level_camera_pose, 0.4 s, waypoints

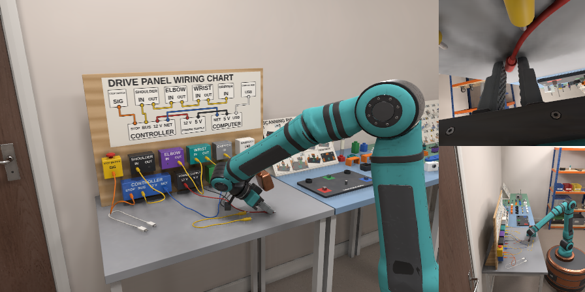R 163 502 1003, 72 67 19, -26 0 97, 16. Camera 517, -1 24 97, 100 4 0
R541625501572567519474500597016

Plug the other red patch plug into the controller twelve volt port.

R541625501572567519474500597005
